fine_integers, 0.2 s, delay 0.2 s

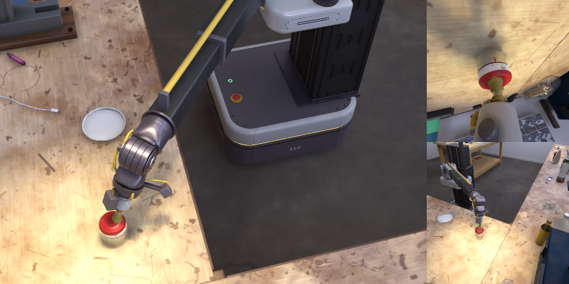R 746 885 56, 40 24 -88, -25 96 15, 40. Camera 694 1586 1266, -15 -58 -80, -97 25 0
74622,88529,5583,-2941,26687,2825,4000

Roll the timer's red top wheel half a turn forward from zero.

74738,89035,4348,1614,27169,2597,4000
